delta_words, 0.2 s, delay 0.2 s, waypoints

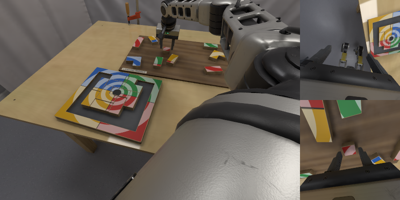R 94 388 692, 6 97 25, -97 0 23, 51. L -327 124 87, 0 100 0, 70 0 72, 110. Base. Head -46 52. Camera 1192, 0 78 62, 100 0 0

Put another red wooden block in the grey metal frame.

R down 4 tipaway 0 L right 0 B500500500 E501500
